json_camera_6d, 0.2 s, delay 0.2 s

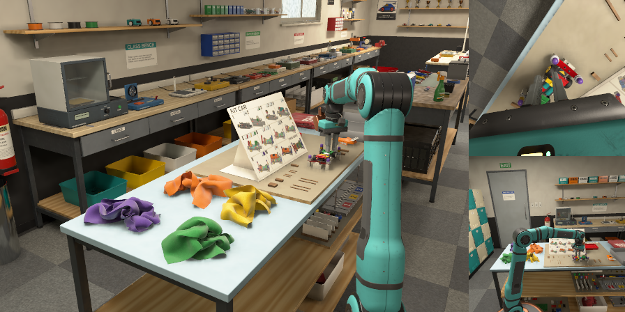R 394 -30 1648, 0 94 33, -94 12 -33, 20. Base. Camera 618, 0 -94 -33
{"arm": {"position": [0.394, -0.030, 1.648], "rotation": [0.354, 0.311, -0.882, -0.935, 0.116, -0.335], "gripper": 0.020}, "base": [0.000, 0.000, 0.000]}

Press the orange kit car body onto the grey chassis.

{"arm": {"position": [0.437, -0.065, 1.734], "rotation": [-0.372, 0.308, -0.875, -0.928, -0.120, 0.353], "gripper": 0.066}, "base": [0.000, 0.000, 0.000]}
